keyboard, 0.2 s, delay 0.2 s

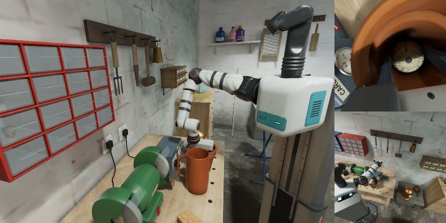R 137 538 860, 10 97 20, 92 -1 -40, 76. Camera 612, -1 30 95, 100 4 0

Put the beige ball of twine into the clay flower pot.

> r16 w2 i2 l2
